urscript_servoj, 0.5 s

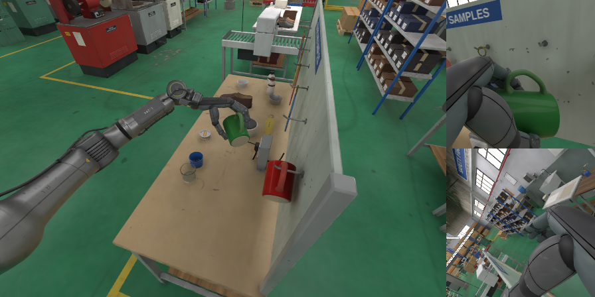R joints 75 1 108 18 -88 100, 694 85 803, 32 95 -5, 95 -32 -1, 114, tips 18 -13 147, 25 124 148, 5 125 149, -15 125 145, -33 123 122. L joints 29 64 70 -69 59 160, 715 566 413, 27 -61 -75, -90 11 -42, 71, tips 19 -10 148, 25 -98 149, 5 -100 149, -15 -99 145, -33 -95 130. Torso joints 874. Camera 415 81 885, 32 63 -71, 89 -45 0
servoj([1.3150, 0.0112, 1.8934, 0.3190, -1.5428, 1.7534]) # right
rq_move(0) # right
set_thumb([0.018, -0.013, 0.147]) # right
set_index([0.025, 0.124, 0.148]) # right
set_middle([0.005, 0.125, 0.149]) # right
set_ring([-0.015, 0.125, 0.145]) # right
set_little([-0.033, 0.123, 0.122]) # right
servoj([0.5021, 1.1254, 1.2158, -1.2030, 1.0359, 2.7942]) # left
rq_move(96) # left
set_thumb([0.019, -0.010, 0.148]) # left
set_index([0.025, -0.098, 0.149]) # left
set_middle([0.005, -0.100, 0.149]) # left
set_ring([-0.015, -0.099, 0.145]) # left
set_little([-0.033, -0.095, 0.130]) # left
set_torso([0.874])

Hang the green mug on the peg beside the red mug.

servoj([1.3158, 0.0111, 1.8969, 0.3201, -1.5456, 1.7540]) # right
servoj([0.9532, 0.9547, 0.8908, -1.5801, 1.4519, 2.7901]) # left
rq_move(129) # left
set_thumb([0.021, -0.047, 0.142]) # left
set_index([0.025, -0.078, 0.146]) # left
set_middle([0.005, -0.089, 0.148]) # left
set_ring([-0.014, -0.096, 0.145]) # left
